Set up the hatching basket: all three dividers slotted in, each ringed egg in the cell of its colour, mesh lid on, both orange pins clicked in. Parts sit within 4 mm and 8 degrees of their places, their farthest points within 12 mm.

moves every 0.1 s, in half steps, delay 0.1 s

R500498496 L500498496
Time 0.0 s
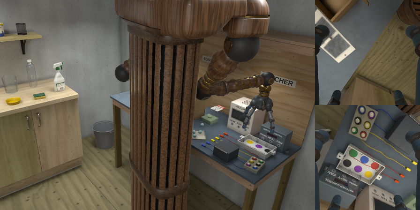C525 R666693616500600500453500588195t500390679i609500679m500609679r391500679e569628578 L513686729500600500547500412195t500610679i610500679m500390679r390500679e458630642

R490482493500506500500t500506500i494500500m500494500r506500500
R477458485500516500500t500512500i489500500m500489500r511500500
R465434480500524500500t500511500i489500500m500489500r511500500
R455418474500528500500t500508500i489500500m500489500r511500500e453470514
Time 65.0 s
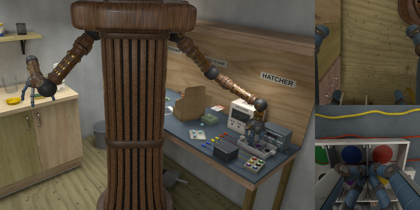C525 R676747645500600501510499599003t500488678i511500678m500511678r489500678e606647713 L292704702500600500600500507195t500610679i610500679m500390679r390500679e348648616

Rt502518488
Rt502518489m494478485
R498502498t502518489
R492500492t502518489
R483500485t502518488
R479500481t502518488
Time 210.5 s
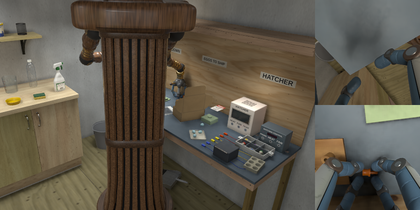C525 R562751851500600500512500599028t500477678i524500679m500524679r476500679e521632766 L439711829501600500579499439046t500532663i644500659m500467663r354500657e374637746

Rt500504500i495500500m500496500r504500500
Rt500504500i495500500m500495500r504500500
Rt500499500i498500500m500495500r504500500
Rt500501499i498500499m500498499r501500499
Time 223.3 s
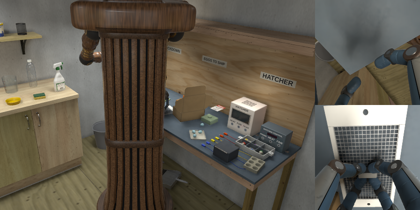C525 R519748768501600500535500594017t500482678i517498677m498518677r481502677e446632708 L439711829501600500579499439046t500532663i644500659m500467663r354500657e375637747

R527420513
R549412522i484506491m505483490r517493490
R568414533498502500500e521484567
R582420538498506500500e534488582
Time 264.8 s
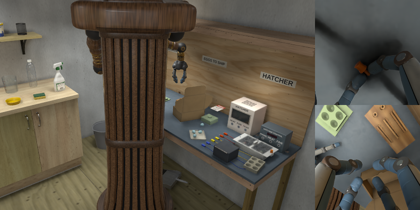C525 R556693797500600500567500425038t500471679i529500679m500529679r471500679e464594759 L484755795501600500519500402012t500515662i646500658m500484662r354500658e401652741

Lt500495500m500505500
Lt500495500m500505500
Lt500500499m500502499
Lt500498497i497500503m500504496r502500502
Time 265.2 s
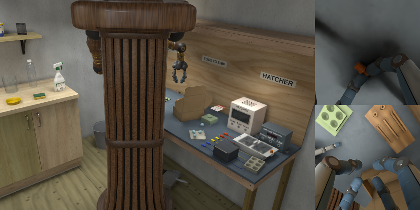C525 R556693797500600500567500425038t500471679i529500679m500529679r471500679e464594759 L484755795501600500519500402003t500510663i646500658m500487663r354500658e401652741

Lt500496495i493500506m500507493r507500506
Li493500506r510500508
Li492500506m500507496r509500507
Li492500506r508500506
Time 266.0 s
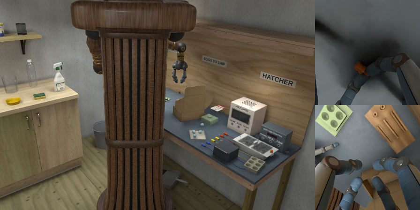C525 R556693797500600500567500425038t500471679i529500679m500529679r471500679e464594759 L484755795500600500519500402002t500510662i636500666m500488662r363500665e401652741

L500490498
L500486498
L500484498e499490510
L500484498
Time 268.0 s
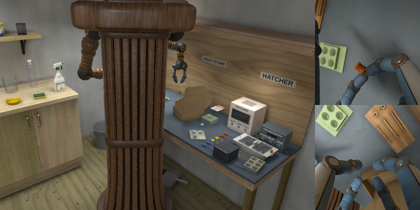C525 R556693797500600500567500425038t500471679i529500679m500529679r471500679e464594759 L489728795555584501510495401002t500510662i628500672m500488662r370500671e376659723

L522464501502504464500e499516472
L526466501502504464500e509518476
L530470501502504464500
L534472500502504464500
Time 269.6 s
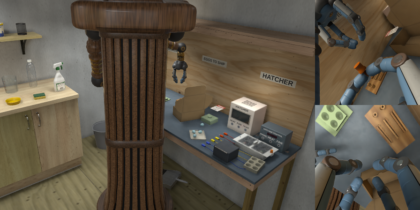C525 R556693797500600500567500425038t500471679i529500679m500529679r471500679e464594759 L522705799600500495495499400002t500510662i628500672m500488662r370500671e402669717

hold
hold
hold
R482498499 Lt500495497i501500499m500508494
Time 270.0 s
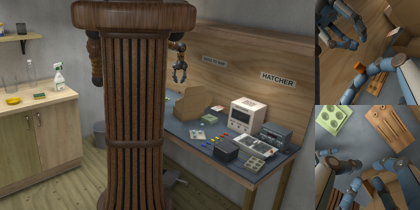C525 R556693797500600500567500425038t500471679i529500679m500529679r471500679e464594759 L524705799600500495495500400002t500510662i628500672m500488662r370500671e403669718

R462498502 Lt500493495m500511492
R448498503
R442498501 Li497500501
R440498501 Li496500502
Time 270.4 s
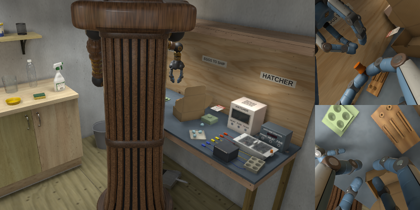C525 R548693798500600500567500425038t500471679i529500679m500529679r471500679e459593755 L524705799600500495495499400001t500510662i629500671m500489661r370500671e403669717

R442498501e469488472 Li495500503
R442498503e471484473 Li494500503
R442498503e473488473
R442500501e473490471
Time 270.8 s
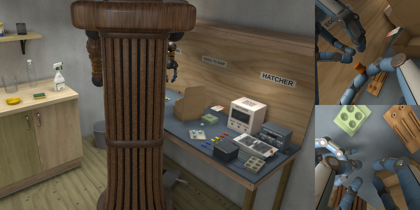C525 R534693799500600500567500425038t500471679i529500679m500529679r471500679e451590748 L524705799600500495495499400001t500510662i622500675m500489661r370500671e403669718

R446498501 Li496500502
R456498502
R468500500
R484500499
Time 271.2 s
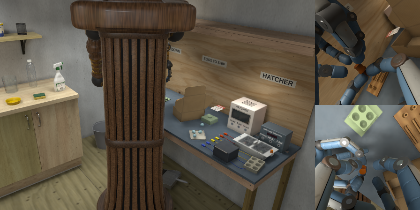C525 R523693799500600500567500425038t500471679i529500679m500529679r471500679e445588741 L524705799600500495495500400001t500510662i618500677m500489661r370500671e403669718

hold
hold
R502498498
hold
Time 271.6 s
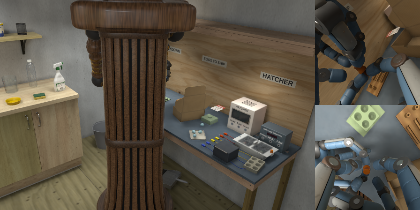C525 R522693800500600500567500425038t500471679i529500679m500529679r471500679e444587740 L524705799600500495495499400001t500510662i617500677m500489661r370500671e403669718

hold
R504498498
L502498496
hold
hold
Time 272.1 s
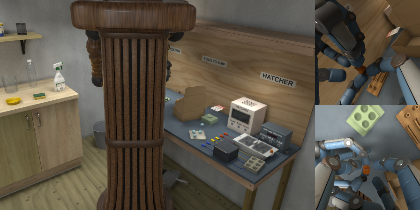C525 R522693800500600500567500425038t500471679i529500679m500529679r471500679e444587740 L524704798600500495495499400001t500510662i617500677m500489661r370500671e403669717

hold
R500506496
R498514496
R498516496
R500514496
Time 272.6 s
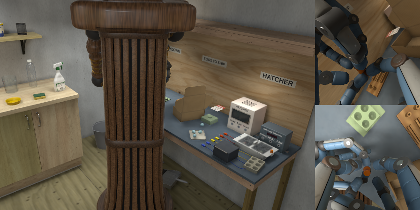C525 R522695799500600500567500425038t500471679i529500679m500529679r471500679e444588740 L524705798600500495495499400001t500510662i617500677m500489661r370500671e403669717

R500508498
R500502498
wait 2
Rt500505500i495500500m500494500r505500500
hold
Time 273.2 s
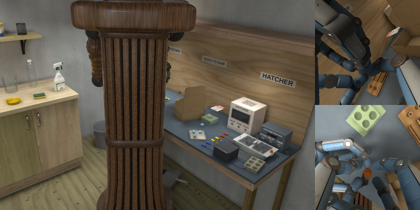C525 R522696799500600500567500425038t500471679i529500679m500529679r471500679e444590739 L524705798600500495495499400001t500510662i617500677m500489661r370500671e403669717

Rt500505500i495500500m500494500r506500500
Rt500505500i495500500m500493499r506500500
Rt500505500i495500500m500494499r506500500
Rt500505500i494500500m500494500r506500500
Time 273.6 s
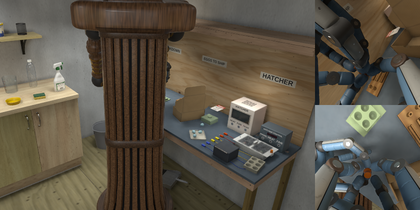C525 R522696799500600500567500425025t500477679i523500679m500522679r477500679e444590739 L524705798600500495495499400001t500510662i617500677m500489661r370500671e403669717

Rt500505500i494500500m500495500r506500500
Rt500505500i494500500m500494500r506500500
Rt500505500i494500499m500500499r501500499
Rt500501500i494500500
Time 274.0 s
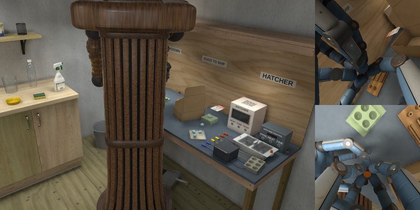C525 R522696799500600500567500425013t500484679i517500680m501517680r483500680e444590739 L524705799600500495495499400001t500509662i617500677m500489661r370500671e403669717

Rt500504498i494500497m499491496r509500496
Rt500509494i487500491m500482491r518500491
Rt500511493i485500489m500480489r521500489
Rm499482490r519500489
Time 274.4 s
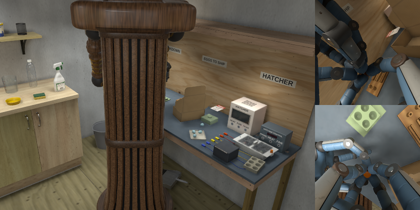C525 R522696799500600500567500425011t500485679i514500679m500516679r484500680e444590739 L524705798600500495495499400001t500509662i617500677m500489661r370500671e403669717

Ri485500491r518500490
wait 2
Lt500505499i498500501m500497500
hold
Lt500505501m500497500
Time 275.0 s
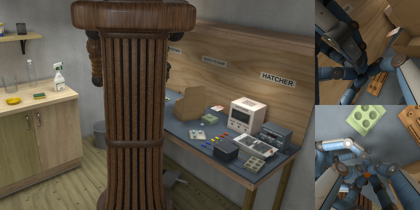C525 R522697799500600500567500425010t500485678i514500678m501515679r484500679e444590739 L524704799600500495495499400003t500510661i617500677m500488662r370500671e403669717

Lt500505501i499500500m500493504r501500500
Lt500505501
Lt500505501i499500500m500493504
Lt500505501i498500500m500493504
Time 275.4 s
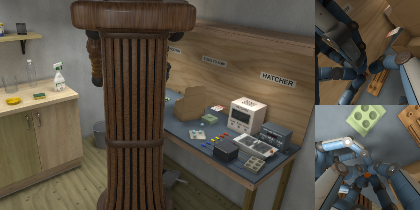C525 R522696799500600500567500425010t500485678i514500678m501515679r484500679e444590739 L524705798600500495495499400017t500517662i615500678m500481665r372500671e403669717

Lt500505501i498500501m500493504r499500500
Lt500505501i497500501m500493504
Lt500506501i497500501m500493503
Lt500506501i498500500m500493503
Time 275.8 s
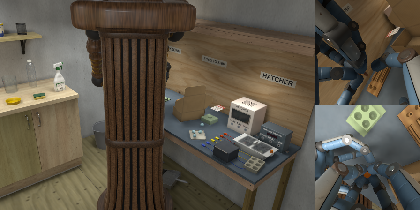C525 R522696799500600500567500425010t500485678i514500678m501515679r484500679e444590739 L524705798600500495495499400031t500524663i613500678m500473669r370500670e403669717

Lt500506501i499500500m500493503
R506500498 L498498498t500506501m500492503
R522500497 L484498499t500506501m500492503
R544498494500498500500 L466498500t500506501m500492503
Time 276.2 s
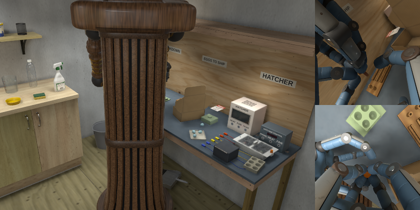C525 R522697799500600500567500425010t500485678i514500678m501515679r484500679e444590739 L524704799600500495495499400047t500532665i610500679m500465673r371500671e402669717

R572496488500496500500e534508540 L454500500t500507502m500492503
R593494481502494500500i485501492m497483491r518501490 L452500498t500510504m500492503
R607490471502490500500t500511493i484501491m497482490r519501489 L452498498t500514506m500492502
R614486462500486500500 L454498500t500513506m500492502
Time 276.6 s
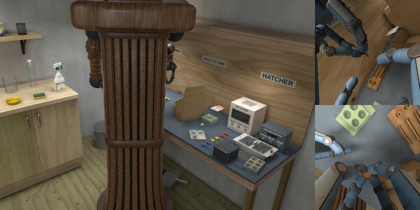C525 R536696797500600500569500427010t500485678i514500678m501515679r484500679e451592747 L514705799600500496496499400066t500541667i610500679m500455677r371500671e399670714

R616482458500482500500t500513493i482501489m498480488r522501487 L458498500t500510505m500492502e480494505
R616482458500478500500t500514492i480501488m498478487r524501486 L464498500t500507504m500492501
R616480460500476500500t500515492i479501487m498476486r525501485e579524554 L478498499t500507504m500493501
R616480462500476500500e585522554 Lt500506503m500494500
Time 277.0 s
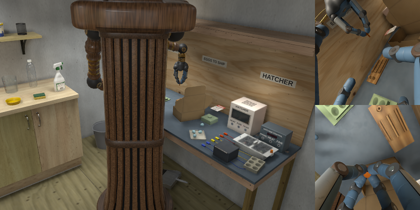C525 R561693789500600500578500437010t500486678i514500678m500515679r485500679e465598758 L505705800600500496496500400091t500556675i610500679m500445679r371500671e394671712

R618478464500474500500e589526550 Lt500506503m500494500
R616478462500474498500e594524545 Lt500505502m500494500
R614478458500474498500
R610480452500476500500
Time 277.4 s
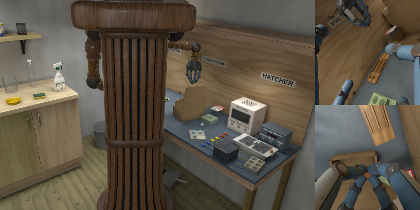C525 R586688782500600500589500454010t500486679i514500678m501515679r485500679e484603769 L504705800600500495495499400106t500564679i610500679m500438679r371500671e394671712

R605482443500476500500
R599484435500476498500
R588488422500480498500e591524513
R578492408500482500500e589520510
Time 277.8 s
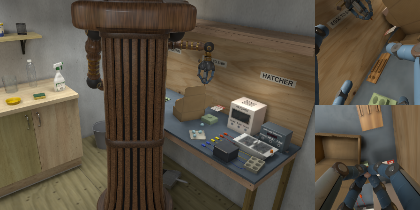C525 R610684770500600500596500471010t500486679i514500678m501515679r485500679e506609776 L504705800600500495495499400109t500565679i610500679m500436679r371500671e394671712

R565496397500484498500e582526502
R555502389500488498500
R542506384500492498500
R534510382500494500500
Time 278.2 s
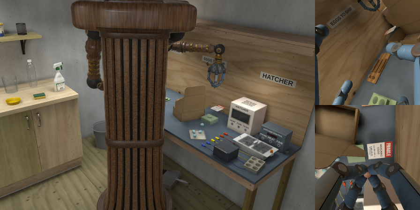C525 R625684749500600500598500483010t500486679i514500678m501515679r485500679e525615777 L505705800600500495495499400109t500565679i610500679m500436679r371500671e394671712

R530516382500496500500e571534482
R528520382e573534478
R528524382500498498500e573538472
R528528384e574542464
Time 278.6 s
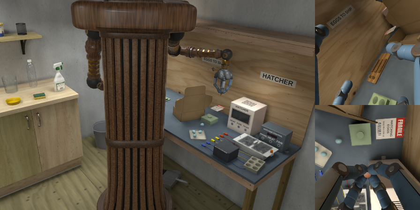C525 R633688724500600500599500486010t500486679i514500678m501515679r485500679e542623773 L504705800600500495495499400109t500565679i610500679m500436679r371500671e394671712

R530534386e576542458
R534540388498500500500e576540454
R537544392t499515491i480501488m497476486r524502485e574540450
R537548396e569540444
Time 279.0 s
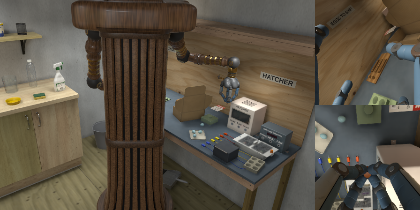C525 R640695699500600500599501487010t500486679i514500678m501515679r485500679e560632764 L504705800600500495495499400109t500565679i610500679m500436679r371500671e394671712

R537554400500500498500e565540441
R539560402500498498500e561538437
R539566408500496498500e555536435
R540570414500496498500e547534434
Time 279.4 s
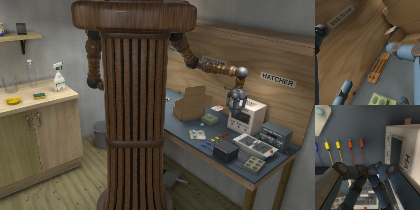C525 R649708678499600500599501488010t500486678i514500679m500515680r485500679e577640750 L504705800600500495495499400109t500565679i610500679m500436679r371500671e394671712

R536576426500496496500e537534438
R531580440500496496500e525532445
R520574461e512526459
R511560479498498498500e501518476
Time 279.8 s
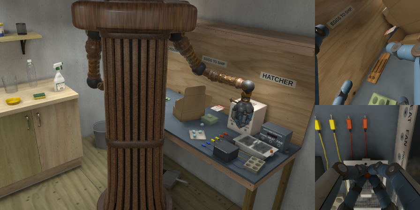C525 R657725661499600501600501491010t500486678i514500679m500515680r485500679e587648735 L505705799600500495495499400109t500565679i610500679m500436679r371500671e394671712

R504534492
hold
R498498502
Rt499515491m496476485
